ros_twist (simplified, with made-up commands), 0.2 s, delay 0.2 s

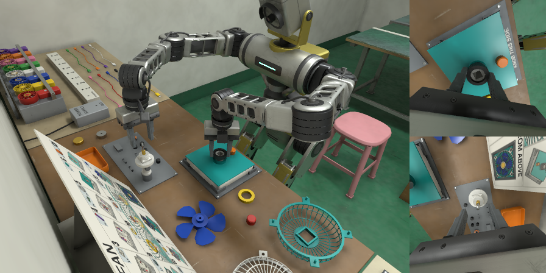R 571 -61 173, -1 0 -100, 100 1 -1, 49. L 341 42 72, 0 0 -100, -80 60 0, 46. Base. Camera 845 585 718, -49 -61 -62, -79 61 2

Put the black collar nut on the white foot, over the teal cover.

right_twist: {linear: {x: 0.000, y: 0.000, z: 0.000}, angular: {x: 0.00, y: 0.00, z: 0.00}}
right_gripper: {position: 0.049}
left_twist: {linear: {x: 0.000, y: 0.000, z: 0.000}, angular: {x: -0.01, y: 0.00, z: -2.06}}
left_gripper: {position: 0.036}
cmd_vel: {linear: {x: 0.000, y: 0.000}, angular: {z: 0.00}}
